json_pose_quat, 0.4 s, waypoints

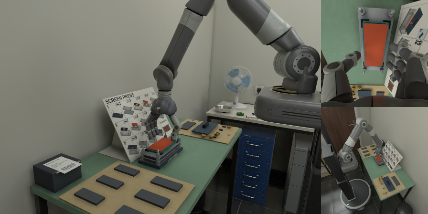R 537 97 105, 1 0 -100, 100 -2 1, 77, tips 0 -51 176, 30 49 179, 0 49 179, -30 49 178. Base. Camera 89 968 481, 46 -85 -24, -88 -48 2
{"arm": {"position": [0.537, 0.097, 0.105], "rotation": [0.003, 0.716, 0.698, 0.003], "gripper": 0.077, "thumb": [0.000, -0.051, 0.176], "index": [0.030, 0.049, 0.179], "middle": [0.000, 0.049, 0.179], "ring": [-0.030, 0.049, 0.178]}, "base": [0.000, 0.000, 0.000]}

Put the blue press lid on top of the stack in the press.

{"arm": {"position": [0.526, 0.016, 0.129], "rotation": [0.001, 0.716, 0.698, 0.002], "ring": [-0.030, 0.049, 0.179]}}
